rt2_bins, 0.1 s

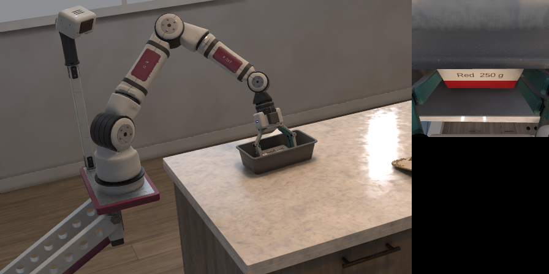R 790 -192 33, 2 -43 -90, 100 5 0, 110. Camera 15 -1732 834, 30 87 -39, 93 -36 -8

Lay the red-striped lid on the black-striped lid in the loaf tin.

0 128 129 128 128 128 128 26
